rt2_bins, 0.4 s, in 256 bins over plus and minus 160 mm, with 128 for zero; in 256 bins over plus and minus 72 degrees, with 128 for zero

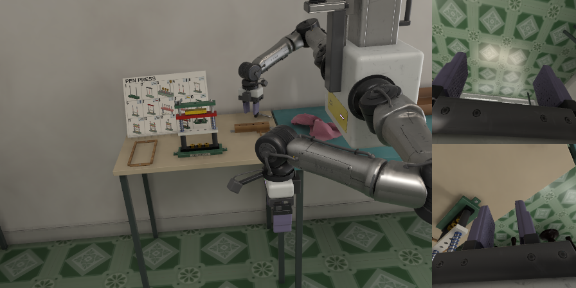R 317 -475 941, 0 0 -100, -85 53 0, 32. L 340 420 1049, 0 0 -100, 0 -100 0, 94. Base. Camera 457 1200 1628, 1 -89 -45, -100 2 -8

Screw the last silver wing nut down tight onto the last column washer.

0 76 127 73 128 128 148 168 128 128 128 128 128 128 0 128 128 128
